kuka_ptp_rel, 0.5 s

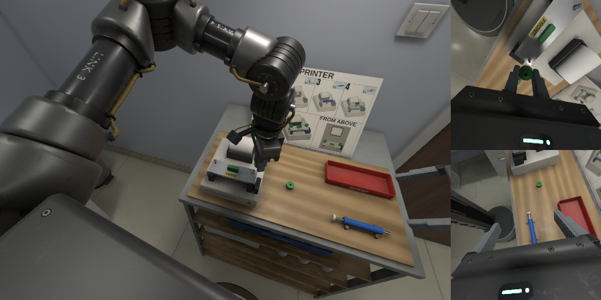R joints 102 59 -104 106 -49 37 -127, 489 -246 204, -8 70 -71, 99 12 0, 110. L joints 110 13 -110 110 -70 14 129, 471 96 162, 0 0 -100, 83 55 0, 26. Torso joints 733. Base. Camera 120 35 606, 60 29 -75, 44 -90 0

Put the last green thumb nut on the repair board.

R: PTP_REL {A1 0.04, A2 0.02, A3 0.06, A4 0.22, A5 0.01, A6 -0.14, A7 0.17}
L: PTP_REL {A1 2.19, A2 -10.10, A3 -2.85, A4 -6.75, A5 4.86, A6 3.74, A7 -49.06}
L: GRIP(13.8)
